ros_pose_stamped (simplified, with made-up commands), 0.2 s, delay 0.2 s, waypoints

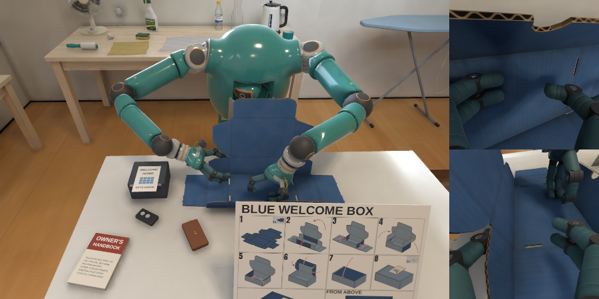R 486 -123 57, 5 91 -40, 100 -7 -3, 71, tips 0 -45 145, 12 43 145, -12 43 145. L 580 -5 16, -3 -41 -91, -8 -91 41, 47, tips 0 33 130, 12 -32 131, -12 -32 131. Base. Camera 1193 -157 734, -77 3 -64, 3 100 1
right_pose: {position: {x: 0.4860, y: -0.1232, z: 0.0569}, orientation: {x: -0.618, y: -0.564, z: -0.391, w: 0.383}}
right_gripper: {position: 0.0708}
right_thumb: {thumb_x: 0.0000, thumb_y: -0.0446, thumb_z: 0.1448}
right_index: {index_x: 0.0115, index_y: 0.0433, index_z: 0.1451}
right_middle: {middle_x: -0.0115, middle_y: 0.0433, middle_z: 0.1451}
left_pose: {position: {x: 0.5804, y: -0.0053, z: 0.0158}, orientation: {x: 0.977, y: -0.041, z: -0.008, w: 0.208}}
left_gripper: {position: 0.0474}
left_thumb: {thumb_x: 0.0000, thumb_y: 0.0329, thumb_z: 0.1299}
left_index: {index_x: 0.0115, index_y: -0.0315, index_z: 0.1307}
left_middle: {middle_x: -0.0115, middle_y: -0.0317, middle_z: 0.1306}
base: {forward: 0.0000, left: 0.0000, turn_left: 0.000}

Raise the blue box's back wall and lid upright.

right_pose: {position: {x: 0.4916, y: -0.1033, z: 0.0369}, orientation: {x: -0.570, y: -0.615, z: -0.280, w: 0.467}}
right_gripper: {position: 0.0554}
right_thumb: {thumb_x: 0.0000, thumb_y: -0.0416, thumb_z: 0.1435}
right_index: {index_x: 0.0115, index_y: 0.0429, index_z: 0.1447}
right_middle: {middle_x: -0.0115, middle_y: 0.0429, middle_z: 0.1447}
left_pose: {position: {x: 0.5784, y: -0.0047, z: -0.0029}, orientation: {x: 0.974, y: -0.042, z: -0.009, w: 0.220}}
left_gripper: {position: 0.0539}
left_thumb: {thumb_x: 0.0000, thumb_y: 0.0331, thumb_z: 0.1304}
left_index: {index_x: 0.0115, index_y: -0.0404, index_z: 0.1337}
left_middle: {middle_x: -0.0115, middle_y: -0.0369, middle_z: 0.1346}
base: {forward: -0.0006, left: -0.0004, turn_left: 0.000}
